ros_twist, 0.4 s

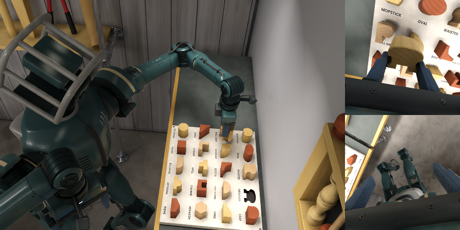R 290 -218 367, 0 0 -100, -35 -94 0, 110. L 402 388 145, -1 0 -100, 47 -88 0, 50. Base. Camera 649 -426 1124, -34 58 -74, 86 51 1

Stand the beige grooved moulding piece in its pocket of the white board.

right_twist: {linear: {x: 0.000, y: 0.000, z: 0.000}, angular: {x: 0.00, y: 0.00, z: 0.00}}
right_gripper: {position: 0.110}
left_twist: {linear: {x: 0.177, y: -0.159, z: 0.001}, angular: {x: -0.01, y: 0.00, z: -0.06}}
left_gripper: {position: 0.037}
cmd_vel: {linear: {x: 0.000, y: 0.000}, angular: {z: 0.000}}
